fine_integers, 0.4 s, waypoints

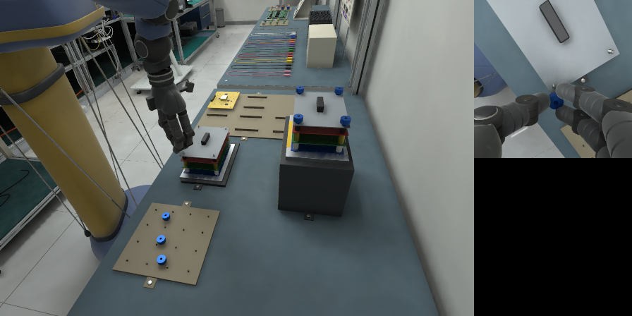R 432 -412 126, 0 -1 -100, 59 -81 1, 6, tips 0 -15 176, 15 13 178, -15 14 178. Base. Camera 569 -1029 538, 3 78 -62, 99 -10 -7
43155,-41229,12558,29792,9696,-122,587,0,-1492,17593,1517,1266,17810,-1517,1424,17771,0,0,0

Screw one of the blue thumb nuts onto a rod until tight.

43663,-40629,12001,29385,9570,69,0,0,-835,17320,1517,662,17601,-1517,951,17605,0,0,0
